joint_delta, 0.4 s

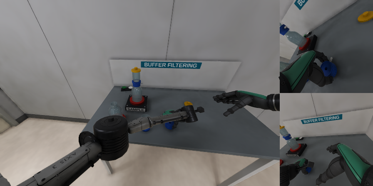R joints 52 93 -48 107 -62 35 -154, 519 -332 239, 12 70 -71, 98 -18 0, 96, tips 15 -12 123, 21 106 124, 4 106 125, -13 107 122, -28 104 102. L joints 76 -17 -87 48 30 -85 95, 563 -140 34, 1 1 -100, -90 -43 -2, 48, tips 15 -14 124, 24 -76 125, 6 -77 125, -10 -40 62, -21 -39 56. Torso joints 241. Base. Camera 149 9 532, 83 9 -55, 10 -99 -1

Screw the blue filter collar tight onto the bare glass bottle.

Rt500500500 L533521514554522461493484t502470494i498516497m500515496r500500496l500500497
